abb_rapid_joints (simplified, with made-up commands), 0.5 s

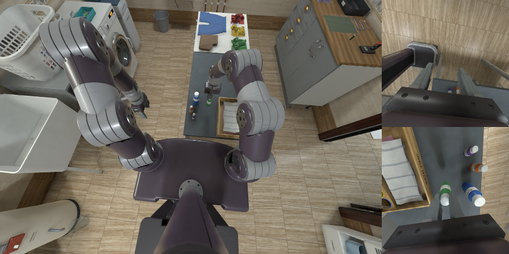R joints -14 43 29 73 0 34 15, 500 -77 989, 0 0 -100, 0 100 0, 21. L joints 23 14 32 118 -1 16 -113, 326 303 1051, 0 0 -100, 100 -1 0, 60. Torso joints 862. Base. Camera -1 7 1712, 36 3 -93, 9 -100 0
T_ROB_R: MoveAbsJ [-14.3,43.0,29.3,73.2,-0.3,34.5,14.6], v10, fine, tool0;
T_ROB_R: g_MoveTo 21.0;
T_ROB_L: MoveAbsJ [23.1,13.8,31.9,117.7,-0.6,16.3,-113.0], v10, fine, tool0;
T_ROB_L: g_MoveTo 60.5;
Set_torso [862.0];
Set_base [0.0,0.0,0.0];

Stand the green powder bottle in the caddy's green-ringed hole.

T_ROB_R: MoveAbsJ [-7.7,36.4,32.9,80.6,-0.4,30.1,8.2], v150, fine, tool0;
T_ROB_R: g_MoveTo 18.2;
T_ROB_L: MoveAbsJ [23.1,13.8,32.0,117.8,-0.6,16.3,-112.9], v10, fine, tool0;
Set_base [0.0,0.2,0.0];
